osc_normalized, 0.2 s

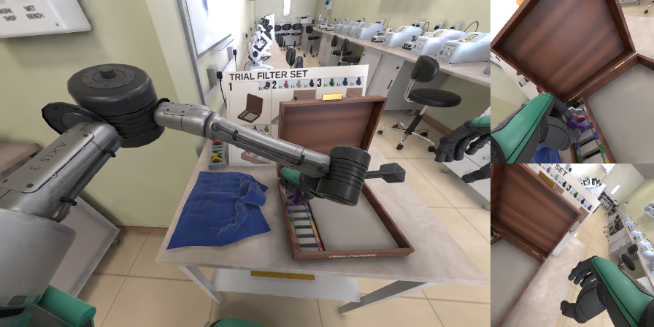R 519 -295 180, 1 1 -100, 97 25 1, 40, tips 15 19 124, 21 74 125, 4 74 125, -12 75 122, -28 77 109. L 465 -17 65, 1 4 -100, -93 -35 -3, 1, tips 15 -35 124, 16 -59 126, 6 -43 73, -10 -40 65, -22 -40 58. Base. Head 17 31. Camera 179 26 426, 70 25 -67, 28 -96 -6

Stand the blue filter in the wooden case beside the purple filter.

[0.000, 0.000, 0.000, 0.000, 0.000, 0.000, 0.16, 0.000, 0.000, 0.000, 0.000, 0.000, 0.000, 0.000, 0.000, 0.000, 0.000, 0.000, 0.000, 0.000, 0.000, 0.000, 0.010, 0.032, 0.105, 0.000, 0.000, 0.000, 0.96, 0.000, 0.000, 0.000, 0.000, 0.000, 0.000, -0.003, -0.002, 0.011, 0.000, 0.000, 0.000, 0.000, 0.000, 0.000, 0.000, 0.000, 0.000, 0.000, 0.000]
